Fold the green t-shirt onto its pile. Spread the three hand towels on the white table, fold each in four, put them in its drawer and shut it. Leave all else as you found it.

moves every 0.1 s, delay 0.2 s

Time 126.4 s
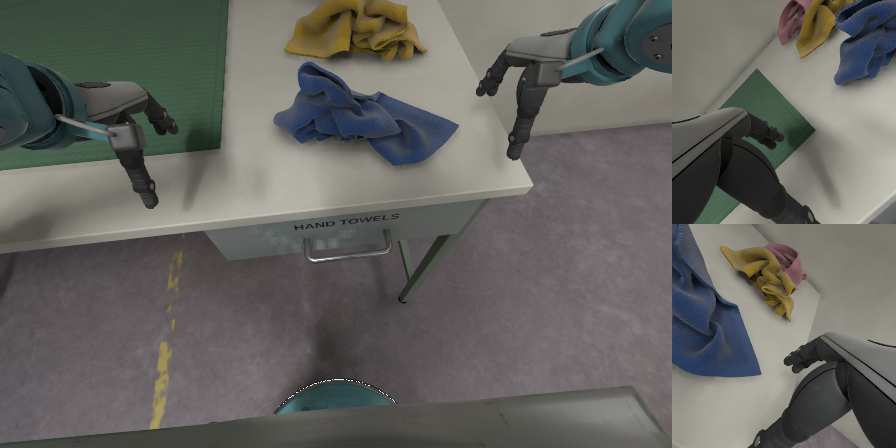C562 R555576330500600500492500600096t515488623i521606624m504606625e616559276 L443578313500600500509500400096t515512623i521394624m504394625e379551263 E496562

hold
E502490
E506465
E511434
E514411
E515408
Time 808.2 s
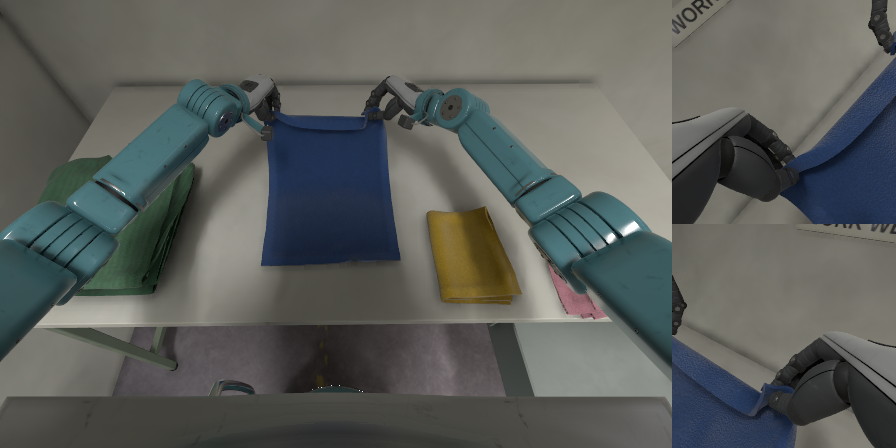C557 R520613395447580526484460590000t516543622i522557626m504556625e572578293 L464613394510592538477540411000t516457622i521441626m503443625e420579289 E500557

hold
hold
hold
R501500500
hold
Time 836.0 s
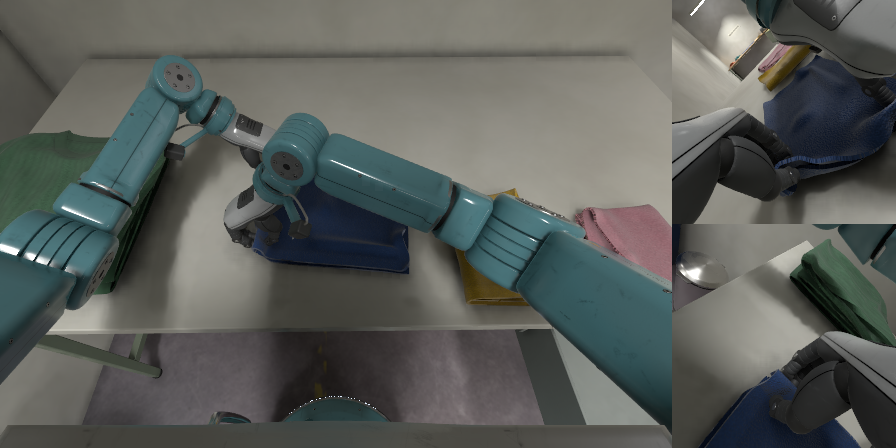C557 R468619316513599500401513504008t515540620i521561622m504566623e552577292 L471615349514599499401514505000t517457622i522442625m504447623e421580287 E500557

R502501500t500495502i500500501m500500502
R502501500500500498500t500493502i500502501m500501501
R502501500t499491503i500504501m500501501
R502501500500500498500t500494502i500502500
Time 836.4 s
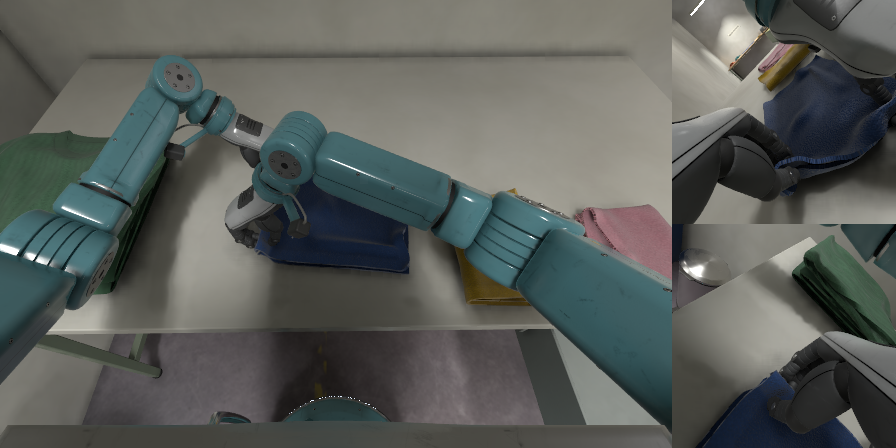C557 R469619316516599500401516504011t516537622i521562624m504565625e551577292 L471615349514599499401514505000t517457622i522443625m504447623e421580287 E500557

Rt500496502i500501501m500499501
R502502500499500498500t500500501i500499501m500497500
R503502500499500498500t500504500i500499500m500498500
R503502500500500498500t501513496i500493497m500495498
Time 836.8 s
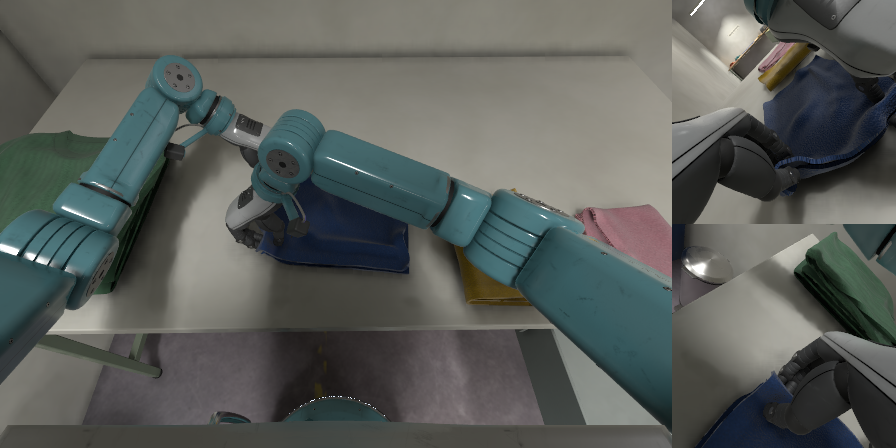C557 R470619316518598500402518504019t515531624i521564625m504566625e551576292 L471615349514599499401514505000t517457622i522442625m504447623e421580287 E500557

R503502500500500498500t502520493i500487496m500493497e501496503
R502501500500500498500t502522491i499486495m500492497e501493504
R501501500500500498500t503524489i499485494m501492497e500495503
R501501500500500498500t503524488i499484493e499497502
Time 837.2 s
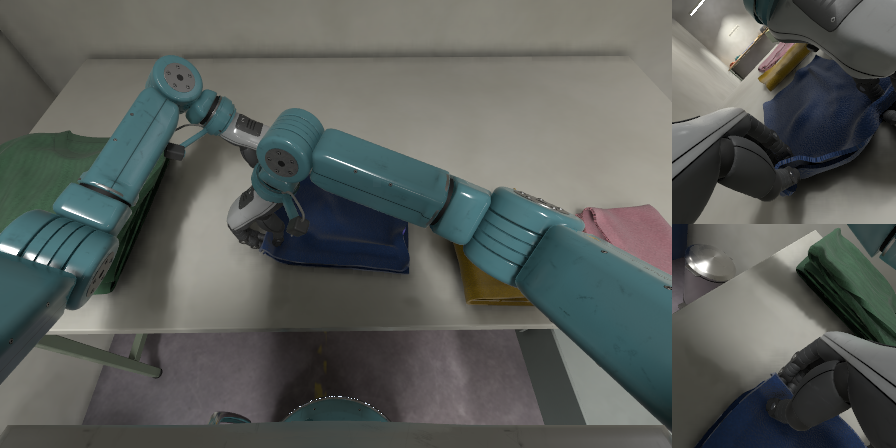C557 R471619316520598499402520504009t515537623i521560624m504561625e551575293 L471615349514599499401514505000t517457622i522443625m504447623e421580287 E500557

R501501500500500498500t504524488m501493497e500496502
R502501500m500493497e500495503
R502501500500500498500i499483493
R502501500t504524488m500492497
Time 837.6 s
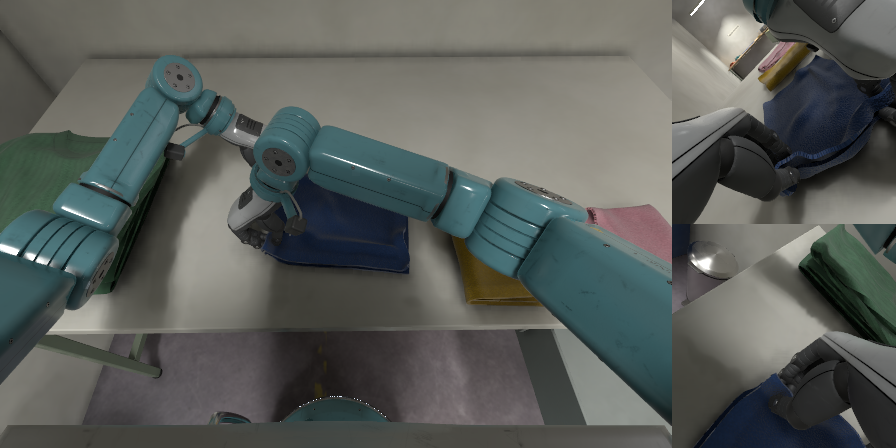C557 R471619316523597499403524504002t515541622i521558624m505558623e551573294 L471615348514599499401514505000t517457622i522443625m504447623e421580287 E500557

Ri500483493
Rt504525488i501483493
hold
Rt504525488i499482493
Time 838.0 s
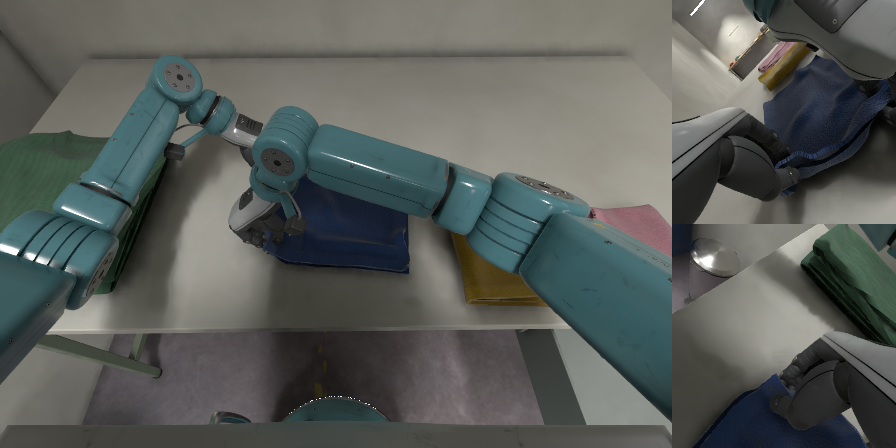C557 R472619316525597499403525504002t514541622i519558624m504557624e551572295 L471615349514599499401514505000t517457622i522443625m504447623e421580287 E500557

Rt504525488m500492497
hold
Rt504526488i500482492
Ri500481492m501492497
Rm501491496
Rt504527487
R501501500
R502496499500501501500 L501497500500500501500
R503490499500501503500i498480491 L502493500500501502500
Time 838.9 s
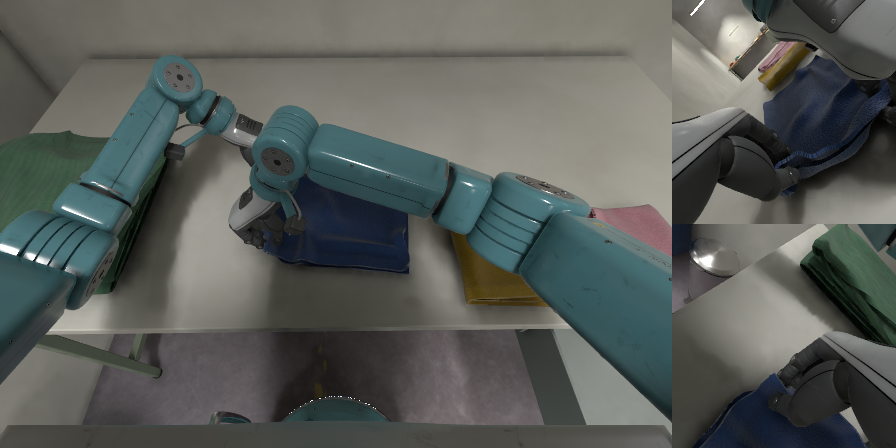C557 R472619316525597500403525504001t516541623i521557625m505557624e551572295 L471615349514599499401514505000t517457622i522442625m504447623e421580287 E500557

R503484499500501505500m500490496 L504490499500502503500
R503482499500502505500 L505489499500502503500
R503481499500502505500 L505488499
R504482500500501504500t504528486 L506488499500501502500
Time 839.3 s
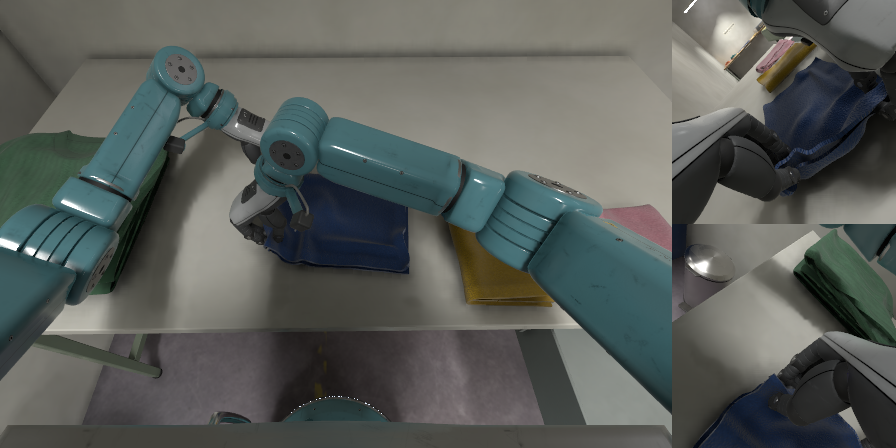C557 R473614315520598499402520506000t515541623i520557625m505557625e554572295 L472612348511599499401511506000t517457622i522443625m504447623e421579288 E500557

R506483499500501504500 L508487499500501502500
R509484499500500504500 L511487499501501502500
R511485498500500504500 L513487499501500503500
R513485499500500504500i499479491 L514488499500500503500
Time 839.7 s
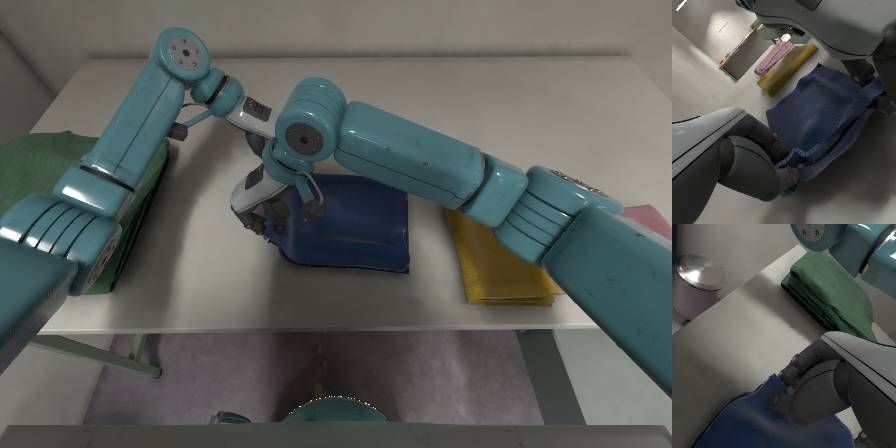C557 R475607315514599499401514508000t515542623i520557625m505557625e558571296 L475606348508600499401508508000t517457622i522443625m504447623e423577290 E500557

R512488499500500504500 L514489499500500502500
R510491499500500504500 L512492498500500502500
R506495499i494484492m500489495 L506495499
hold
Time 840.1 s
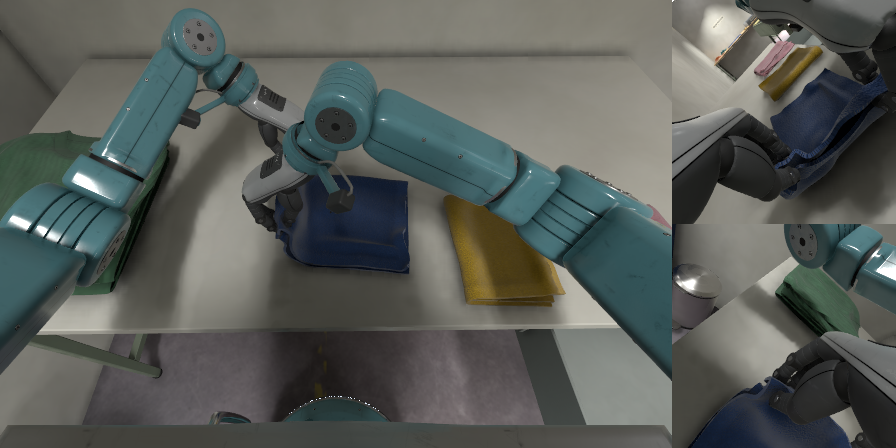C557 R479602315509600500401509508000t515543623i526553624m505556625e565571296 L480602348505600500400505508000t517457622i522443625m504447623e426574292 E500557

hold
hold
R504497500500500501500 L505497500500501501500
R509494501500501502500 L511494501e504492506
R514492501500501503500 L515492502500501502500e505488507
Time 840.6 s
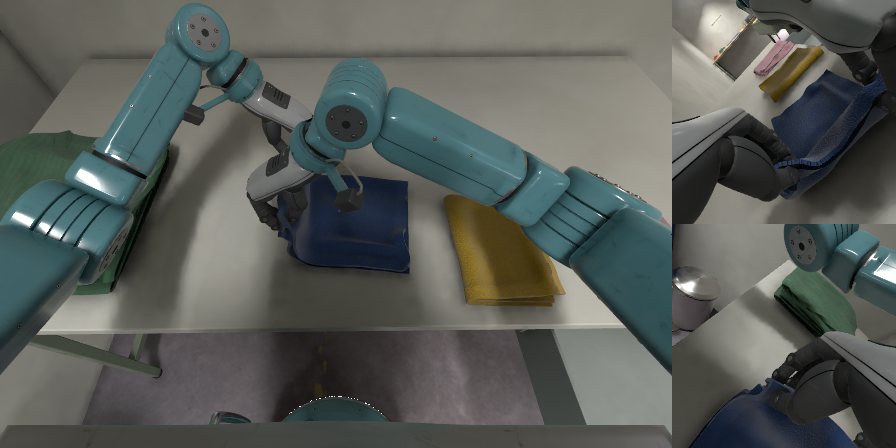C557 R481600314507600500401507508000t515543623i526552624m505556625e567571295 L482601347503600500400503508000t517457622i522443625m504447623e427574292 E500557

R516492501500501503500t504527487 L516492502e507489507
R517492501501500503500 L518492501500501501500
R518494500500500503500 L519494501
R519496500t504527486 L521497500501500501500
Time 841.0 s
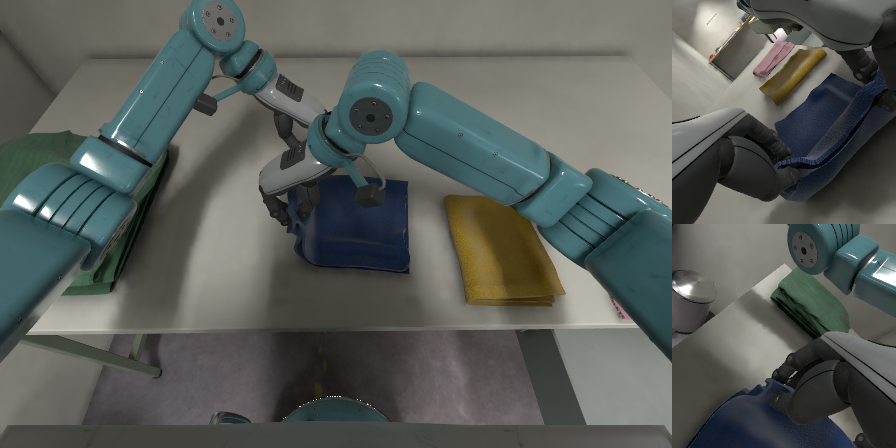C557 R486597315503600500400503509000t515544623i526552624m505556625e573571294 L487598348501600500400501509000t517457622i522443625m504447623e429570295 E500557

R520499499500501501500 L522500499
R521501498i494484492m500488494 L523501498
R521503498500500500500 L523503497
R520507498i496483492 L522508497
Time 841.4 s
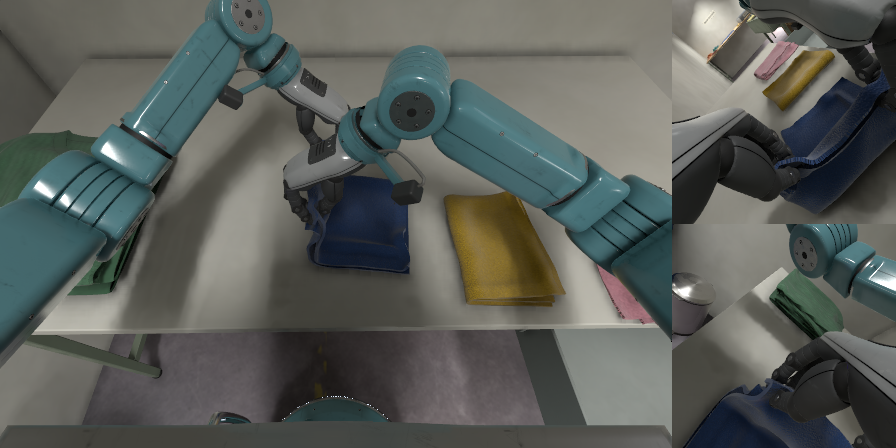C557 R493595315500600500400500510000t515544623i526553624m505557626e581572292 L496596348500600500400500509000t517457622i522443625m504447623e435568297 E500557

R518511498i501482492 L520512498
R516514499 L518515498
R515516499i499482491 L517516498
R516516498 L516516498
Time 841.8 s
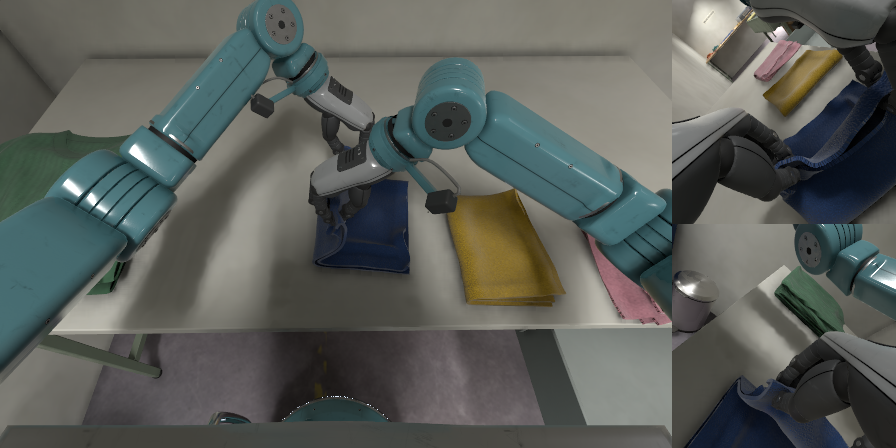C557 R502598314500600500400500510000t512545623i521554624m504557626e589573288 L505599347500600500400500509000t517457622i522443625m504447623e442568297 E500557

R516515498 L516514498e510498500
R515514499 L515513499e507495501
R514513499 L514512499e507495503
R511511499 L512511498e505498501
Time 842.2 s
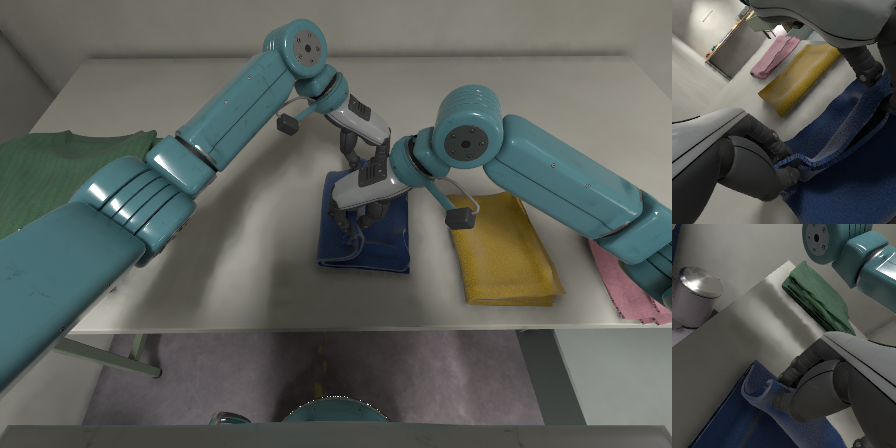C557 R508604313500600500400500510000t512545622i519554624m504557626e595575283 L511605346500600500400500509000t517457622i522443625m504447623e446569296 E500557

R509508499 L509507499e505497501
R505505499 L504504500e503497501
Le501499501
hold
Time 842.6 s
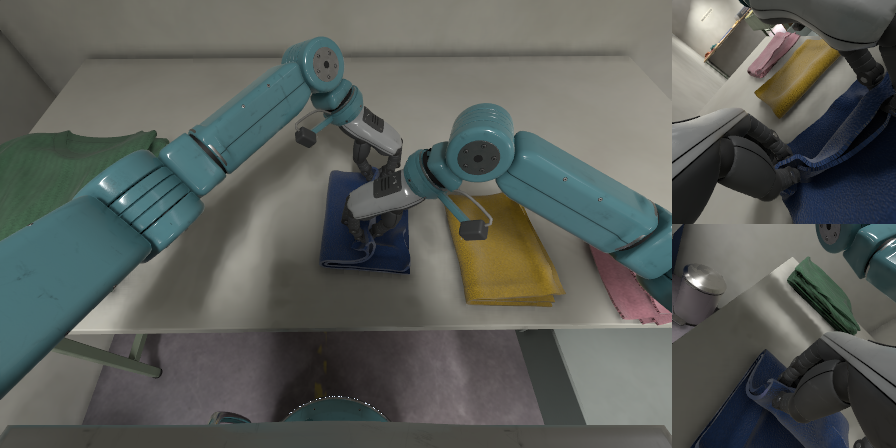C557 R513610313500600500400500510000t512545622i519554624m504557626e599576279 L517610346500600500400500509000t517457622i522443625m504447623e449567297 E500557

hold
hold
hold
R501501500 L502501500
R503502499 L504502499
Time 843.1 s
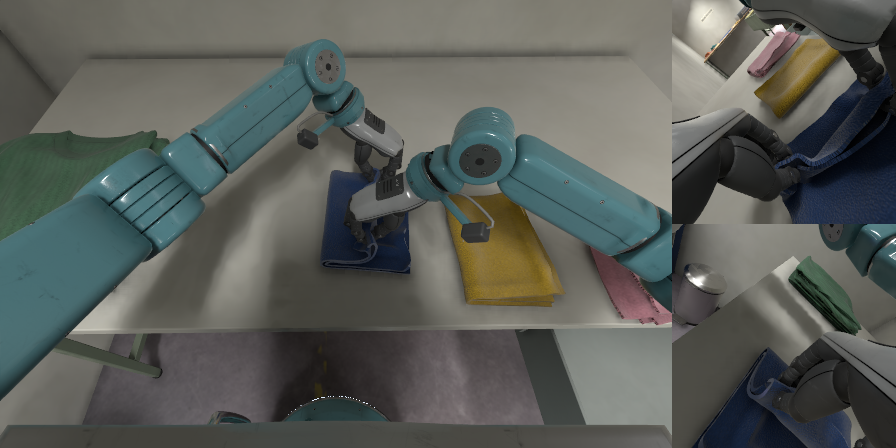C557 R514610313500600500400500510000t512545622i519554624m504557626e599577279 L517611346500600500400500509000t517457622i522443625m504447623e449567297 E500557

R505503499 L506503499e503496503
R506504499 L507503499e504495503
R506504498 L507503499e505495502
R505504498 L507503498e505497502
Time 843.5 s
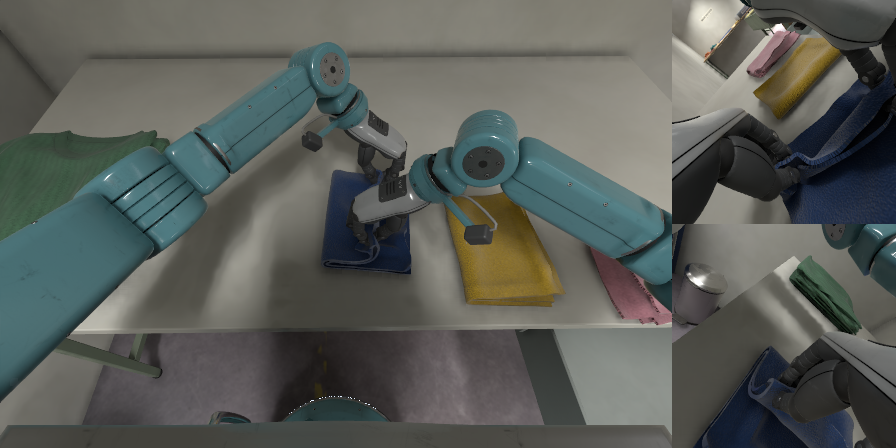C557 R515611312500600500400500510000t512545622i519554624m504557626e600577278 L519612345500600500400500509000t517457622i522443625m504447623e450566297 E500557

R504504498 L505503499e504498502
R503503499 L504503500e502497502
R502501500 Le501497502
hold
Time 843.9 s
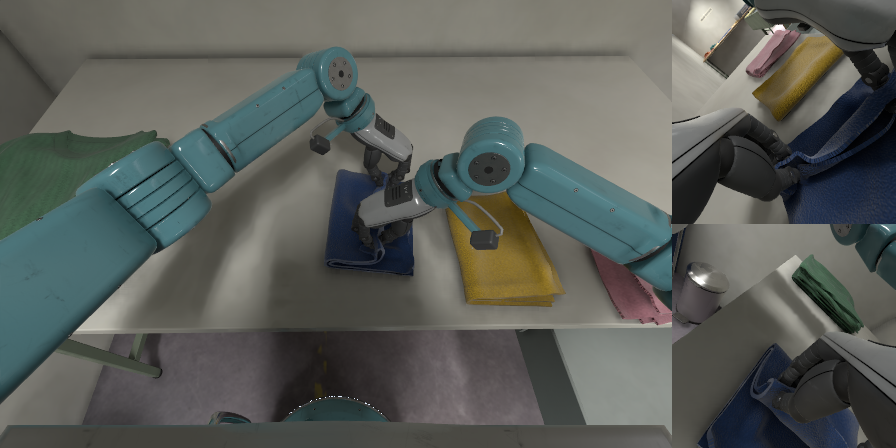C557 R517613312500600500400500510000t512545622i519554624m504557626e602577276 L522613345500600500400500509000t517457622i522443625m504447623e451565297 E500557

hold
R501500500500500499500t507526487 L501500500500500499500
R502500500500500497500t506518491i501487494m500491495 L502500500499500498500t501482492i498517493m500504498
R502500500500500497500t504502499i502497499m500497498 L502500500499500497500t499497499i499506498m500498501
R502500500500500497500t504493502i501503501m500500499 L502500499500500497500t498507502i499499500m500495502e496499501
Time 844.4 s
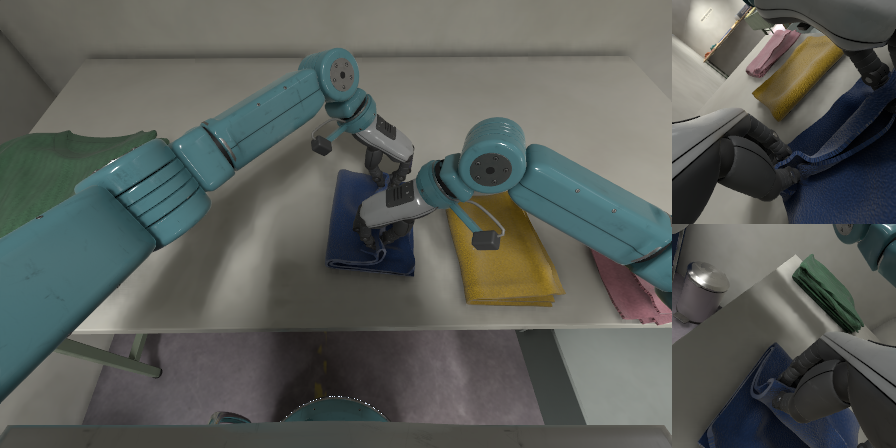C557 R518613312500600500400500510000t512545622i519554624m504557626e602577276 L522613345500600500400500509000t517457622i522443625m504447623e451564297 E500557

R502500500499500497500t503487502i500508501m501505499 L502500499500500497500t498511502i499496500m500491502e495498502
R501500499499500497500t504491502i500505501m500502500 L501500500500500497500i499499499m501494501e496498502
R502501499500500497500t502489500i500508500m500507500 L502501500500500497500t498512500i500494499m501491500e497499501
R502500500500500497500t500498500i500502500m500502500 L502500500500500497500t499507500i500498500m500498500e498499501
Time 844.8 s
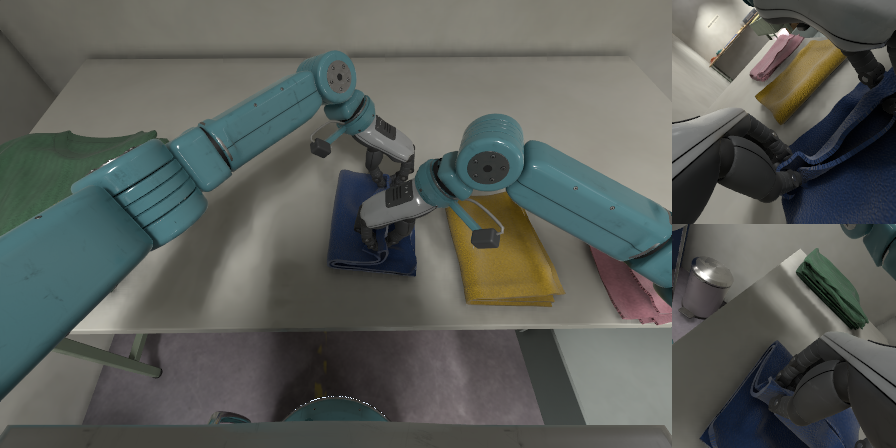C557 R519613312505600500401505510005t514538624i521557625m504558625e602576277 L523613345504600500401505509007t516463624i521440626m504442625e450564298 E500557

R502499500500500497500t500494500i500507500m500507500 L502499500499500496500t499511500i500494501m500495500e498500501
R502499500499500496500t499499500i500503500m500502500 L501500500499500496500i500497500m500498500e497501501
R502500500499500496500t500494500i500507500m500507500 L501500500500500496500t500510500i500494500m500494500
R502499500500500496500t500498500i500502500m500502500 L502499500500500496500t500505500i500497500m500497500
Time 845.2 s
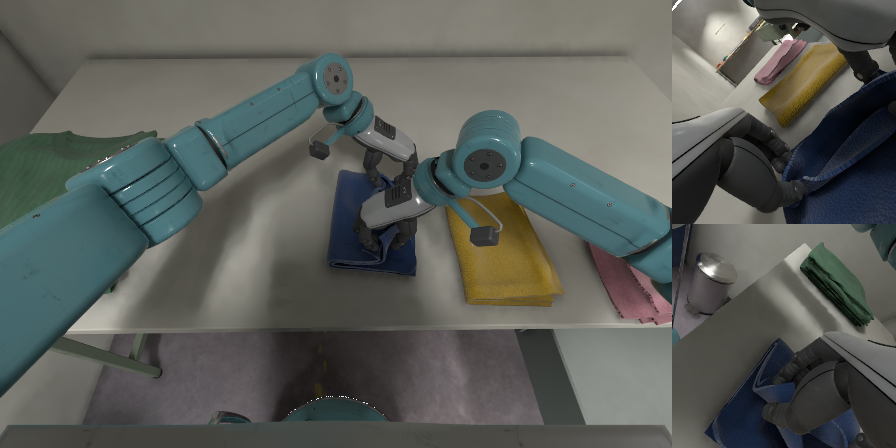C557 R520613312509600500401509510019t515530625i521563625m504563625e601575279 L524613345509600499401509509023t514473624i521436625m504435625e449564298 E500557

R502499500500500496500t500493500i500506500m500506500 L503499499499500496500t501508499i500493500m500494500
R502499500500500496500t500498500i500502500m500502500 L503499499499500496500t501505499i500496500m500496500
R503499500499500495500t500493500i500507500m500507500 L503499500500500496500t501507499i500493500m500494500
R502499499499500496500t500494500i500506500m500506500 L502499500500500496500
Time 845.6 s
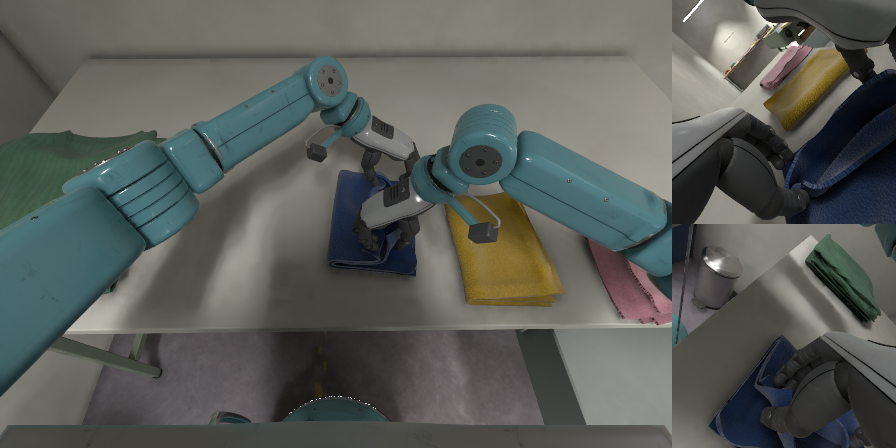C557 R521612311515599499402515510029t515525625i521569625m504569625e600574280 L525613345515599498402515509037t514482624i521430625m504430625e448565298 E500557

Lt500500501i500497500
R500500500500500499500 Lt500496501
Lt500495501
Lt500495501
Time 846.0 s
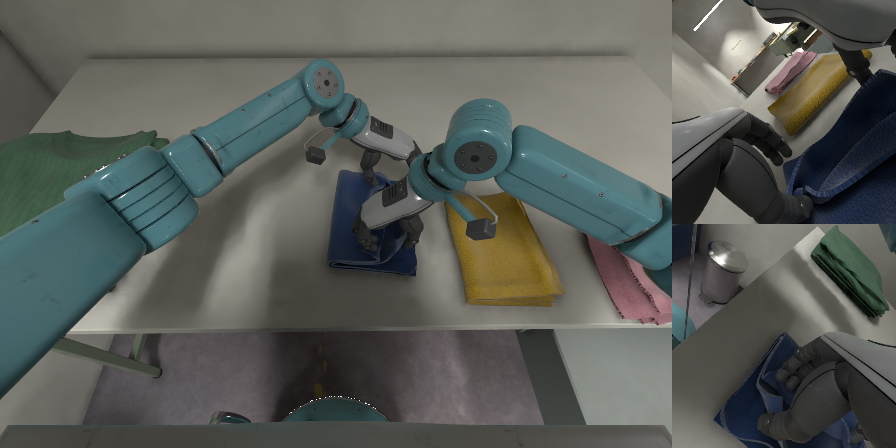C557 R522612311520598498402520510042t515518625i521575625m504576625e599573282 L526612345520598498402520509049t515488623i521424625m504424625e448566297 E500557

Lt500498500
hold
hold
hold
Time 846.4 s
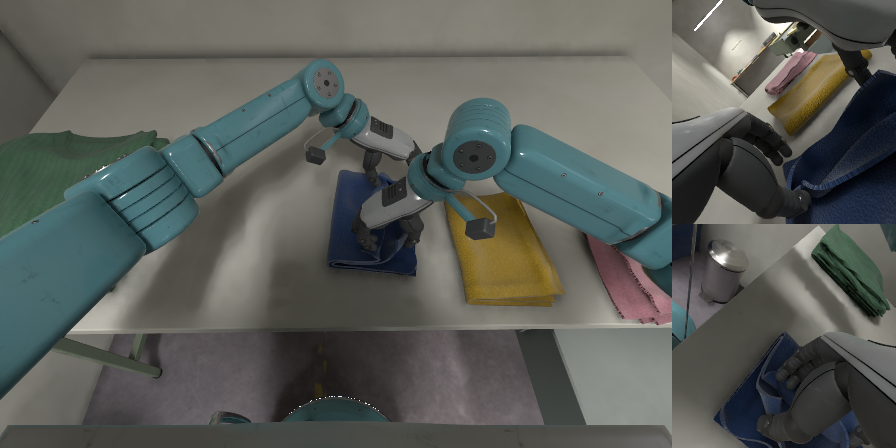C557 R522612311520598498403520510044t515518625i521576625m504576625e599573282 L526612344520598498402520509044t515482624i521424625m504424625e448566297 E500557

R500496500
R499491500
R497488500
R496489500
R493494501
R490498502
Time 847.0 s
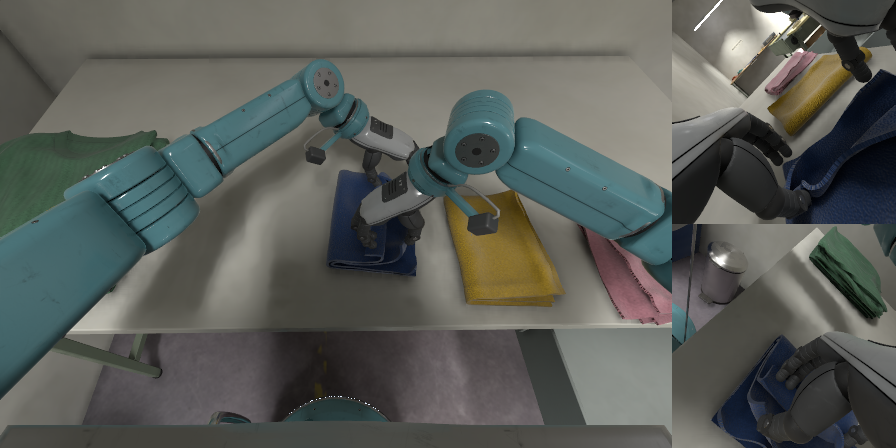C557 R521609311520598498403520509044t515517625i521576625m504576625e598572283 L526612344520598498402520509044t515482624i521424625m504424625e448566297 E500557

R485500504
R482500505
R484500504
R488501503
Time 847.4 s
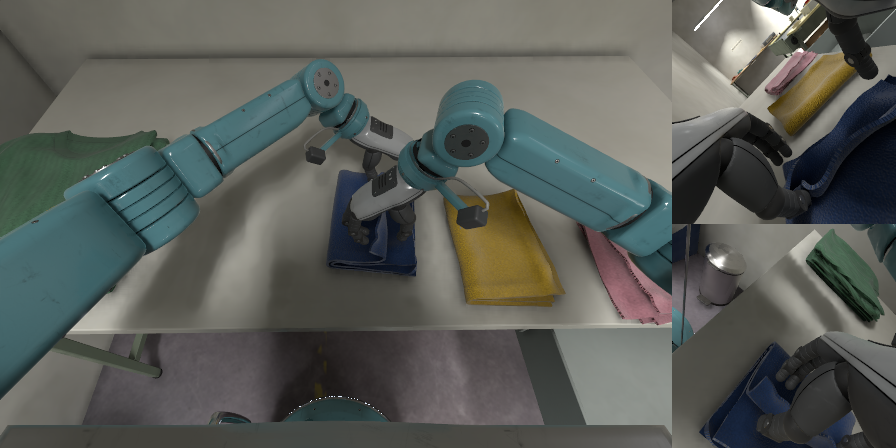C557 R517607312521598498403521510044t515517625i521576625m504576625e594572286 L526612345520598498402520509044t515482624i521424625m504424625e448566297 E500557

R492506502
R495510501e498502500
R497512500e500502499
R499511500
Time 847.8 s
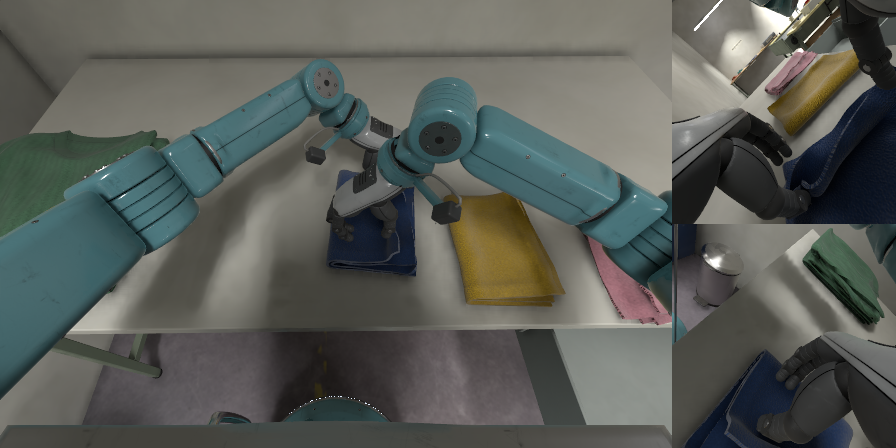C557 R512608314521598498403521510044t515517625i521576625m504576625e589573288 L526612345520598498402520509044t515482624i521424625m504424625e448566297 E500557

R499507500
hold
R500500500
hold
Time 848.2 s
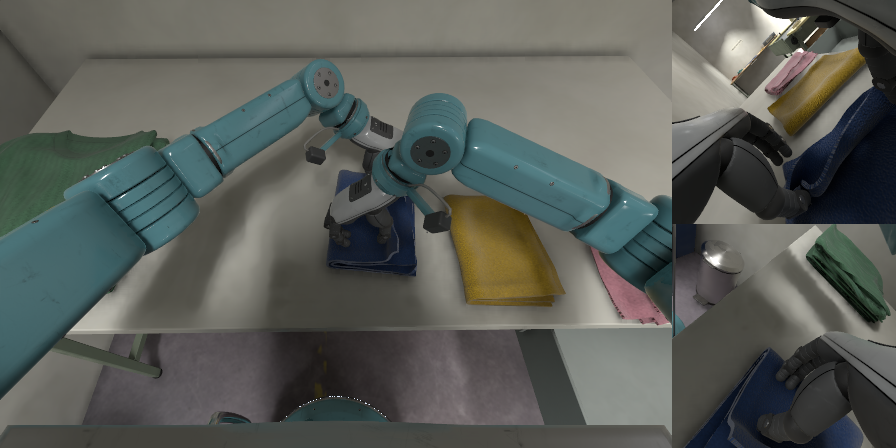C557 R511612313520598498403521509044t515517625i521576625m504576625e589574287 L526612344520598498402520509044t515482624i521424625m504424625e448566297 E500557

R501500500
R504500499 L501500500
R508500499
R512500498 L502501500
R514500498 L502501500
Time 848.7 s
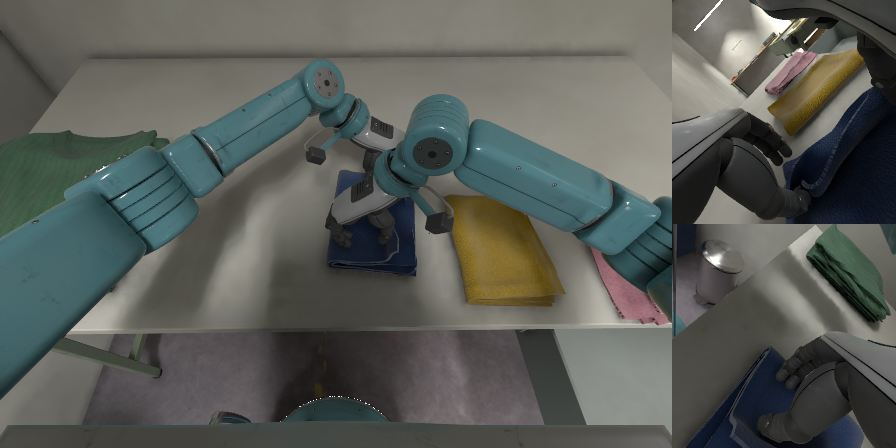C557 R511612313520598498403521510044t515517625i521576625m504576625e590574287 L526612344520598498402520509044t515482624i521424625m504424625e448566297 E500557

R516500498 L503501499e501496502
R516500498 L503501499e500494502
R516500497 L503501500500500499500e502495502
R517500498 L505500500e504496501
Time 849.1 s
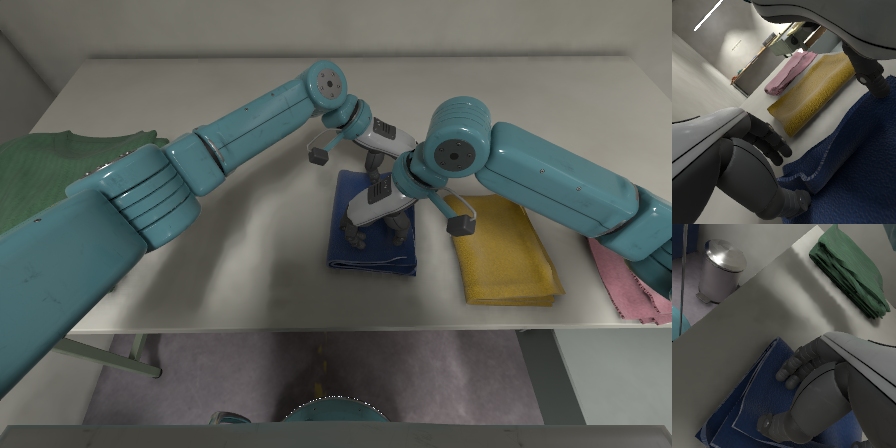C557 R518612313520598498403520510044t515517625i521576625m504576625e595573285 L527613344520598498402520509044t515482624i521424625m504424625e448565297 E500557

R518500498 L509500499e508496501
R518500498 L513501499e512495501
R518501498 L515501498e514494501
R519501498 L516500498e515492501
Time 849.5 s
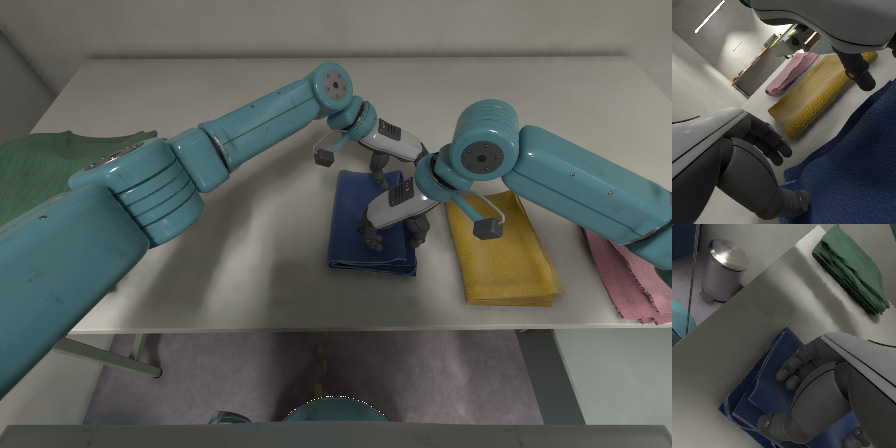C557 R525613312520598498403520510044t515517625i521576625m504576625e601572281 L530613344521598498403521509044t515482624i521424625m504424625e450563298 E500557

R519500498 L518500498e519491499
R519500498 L518500498e522492498
R516499498 L516499498e519494497
R513498499 L512498499e514496498
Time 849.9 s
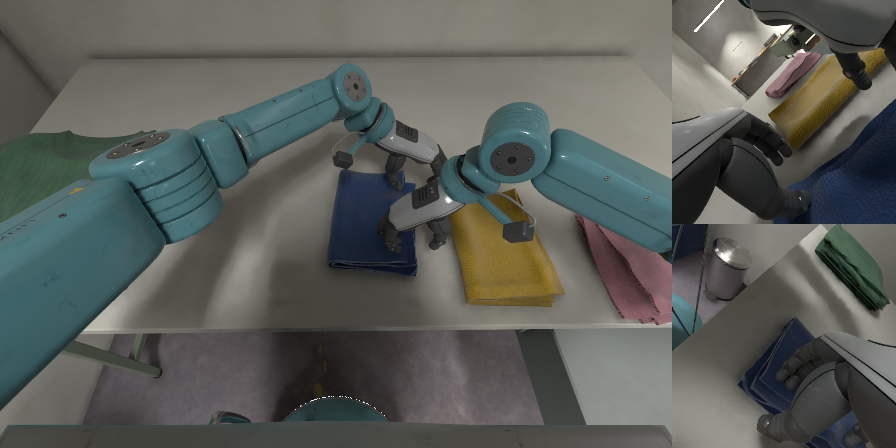C557 R533613311520598498403520510044t515517625i521576625m504576625e607571277 L538613343521598498403521509044t515483624i521424625m504424625e457560298 E500557

R509494500 L508493500
R506489500 L505488500
R504484500 L504483499
R503482499 L503482499e497488505
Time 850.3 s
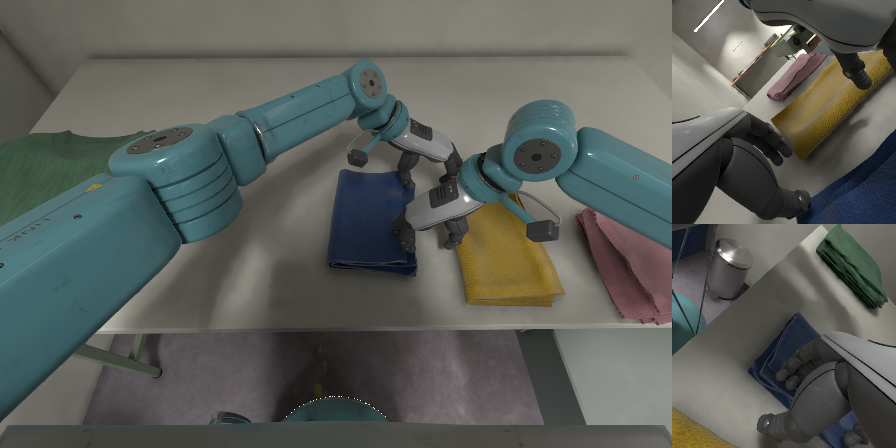C557 R538611310520598498403520509044t515517625i521576625m504576625e611568274 L542611343521598498403521509044t515483624i521424625m504424625e463558297 E500557

R502483499 L503484500e498488504
R502487500 L501488500
R501493500 L501493500
hold
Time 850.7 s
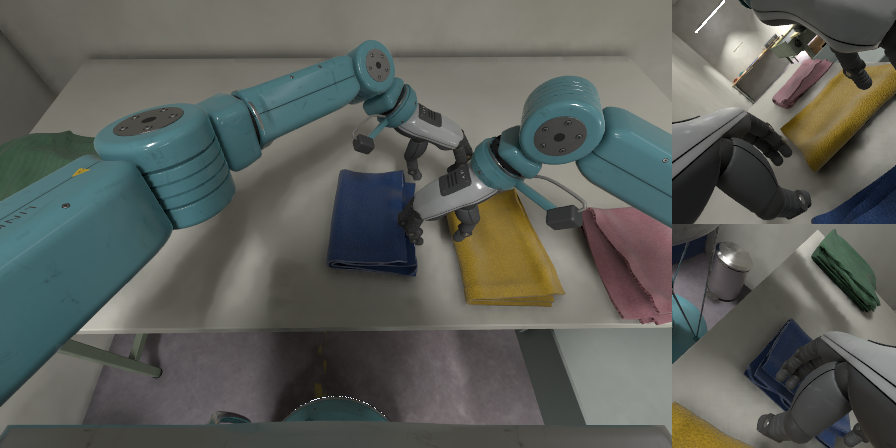C557 R539604310520598498403520509044t515517625i521576625m504576625e612566274 L544604343521598498403521509044t515483624i521424625m504424625e462554298 E500557

L500500500
hold
R500500501t500498500i500502500m500502500 L498500500500499501500t500502500i500498500m500498500
R500499503500504501500 L493499502500494501500
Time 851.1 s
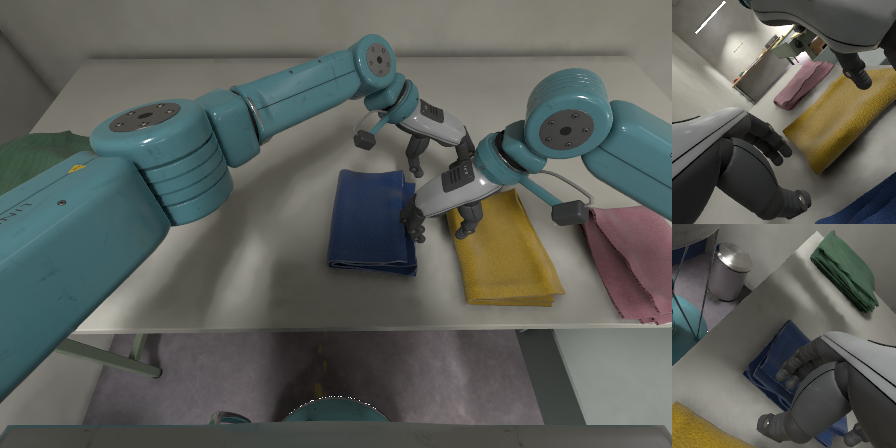C557 R540603310520598498403520510044t515517625i521576625m504576625e613565275 L544603343521598498403521509044t515483624i521424625m504424625e461553299 E500557

R499499505501508502500 L485498503500489501500t500503500i500498500m500497500
R499498506501510502500t500497500i500502500m500502500 L479498504499486502500t500503500i500498500m500497500
R499497507501510501500i500502500m500502500 L476497504499486502500i500498500
R500497507501510501500t500496500i500504500m500503500 L473497504499486501500t500503500i500497500m500497500
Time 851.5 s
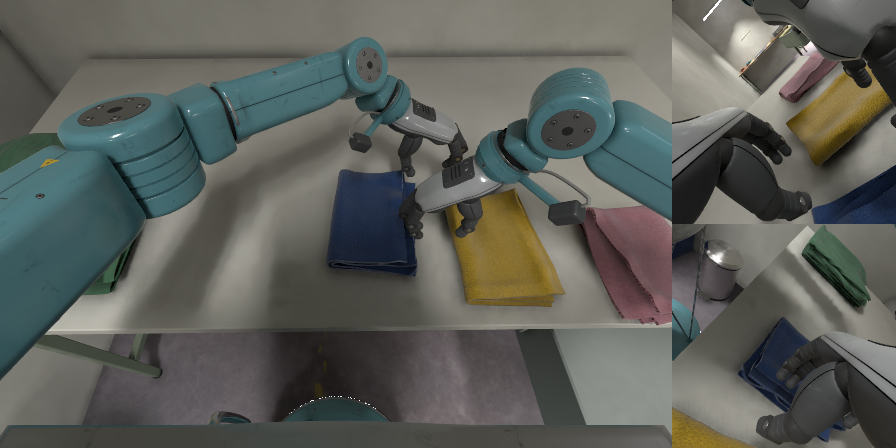C557 R539602311519598497403519517047t515516625i521578625m504578625e613565274 L539603344519598500402519499048t515485624i521422625m504421625e454553301 E500557

R499497508501510502500t500498500i500502500 L470497505499486501500m500498500e463485504
R499497509500510502500t500496500i500504500m500504500 L468497505499486502500t500504500i500496500m500497500
R500497510500510502500t500498500i500502500m500502500 L468496506499486502500t500502500i500498500
R499496510501510502500t500496500i500504500m500504500 L468496506499486502500t500504500i500496500m500496500
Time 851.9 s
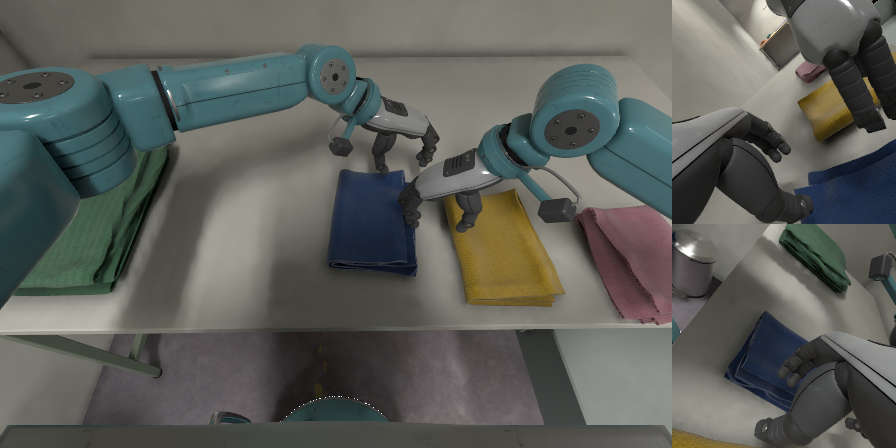C557 R539601315516599496406516531054t515512625i521581625m504581625e613565274 L527601346516599503404517478054t515488624i521419625m504418625e438548303 E500557

R499497510501510502500t500498500i500502500m500502500 L467497507499486502500t500502500i500498500m500498500
R498497511501510502500t500496500i500504500m500504500 L467497507499486502500t500504500i500496500m500496500
R498498512501510502500i500502500m500502500 L468497508499485502500t500502500i500498500m500498500e478482496
R498498512501510501500t501496500i500504500m500504500 L470498508499485502500t500504500i500496500m500496500e482483496
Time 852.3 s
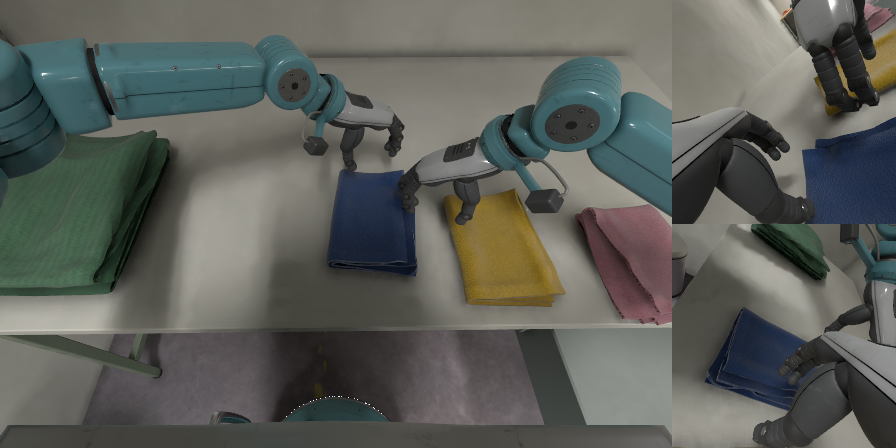C557 R539600319512599494412513545061t515509625i521585625m504585625e613565274 L513600349513599505410514458061t515491624i521415625m504415625e426541302 E500557

R499498513501510501500 L472498508499486502500t500502500i500498500m500498500
R499498514501510502500t500496500i500504500m500504500 L474499508499486502500t500504500i500496500m500496500
R498499515501511502500 L476499509499486502500i500498500m500498500
R496500517501513501500t500496500i500504500m500504500 L477500510499486501500t500505500i500496500m500496500
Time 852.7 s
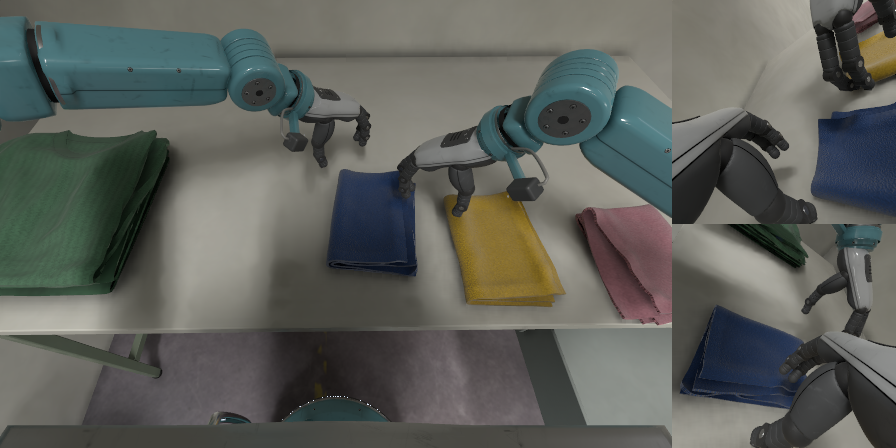C557 R538599323510599494418511556068t515505625i521589625m504588625e611565276 L502599352509599506419511442068t515494624i521412626m504412625e417535300 E500557

R495501520502514501500 L478501512499486501500t500503500i500498500m500498500
R495501523502515501500t500496500i500503500m500504500 L478501513498486501500t500504500i500496500m500496500
R494501526502515501500i500503500 L478501514498486501500e495497498
R493501528502514500500t500496500i500503500m500504500 L477501516499486501500t500504500i500496500m500496500e496497498
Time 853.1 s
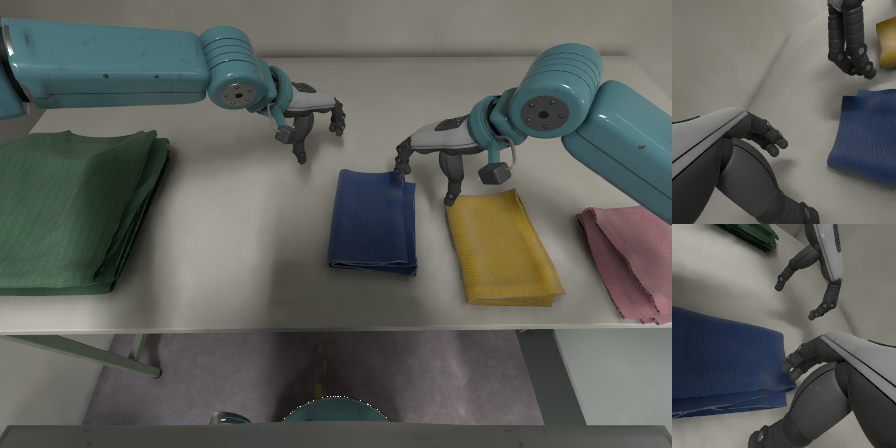C557 R536599332506600494431508572077t515501625i521593625m504593625e608567278 L491599356506600506435509425076t515499624i521408626m504408625e412534299 E500557

R492501530502514500500i500503500 L477501517499486501500e498498499
R492501531502515501500t500497500i500503500m500503500 L479501516498486501500t500504500i500496500m500496500
R492501532502515501500t500497500i500503500m500503500 L480501516498486501500
R491501531502514501500t500497500i500503500m500503500 L481501516499486501500t500503500i500497500m500496500
